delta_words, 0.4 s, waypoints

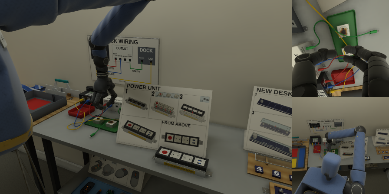R -228 495 1057, 1 100 0, -68 1 -73, 17, tips 0 -20 158, 15 19 160, -15 19 160. Base. Camera 593, 0 38 92, 100 0 0

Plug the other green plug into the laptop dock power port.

R left 20 near 40 tipnear 1 ccw 30 open 1t500500500i500500500m500500500 B500500500
